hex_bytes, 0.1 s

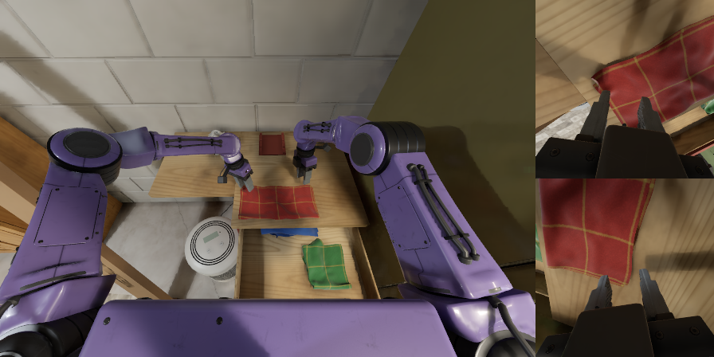R 153 620 448, 7 97 -24, -39 24 89, 40. L -90 619 407, 20 97 -12, 80 -24 -55, 40. Base. Head 0 54. Camera 1529, 0 81 58, 100 0 0

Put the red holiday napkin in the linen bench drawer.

84B81B7EB7DE7DA72C8EE7EC86C80782F8297A48E5800800800800800
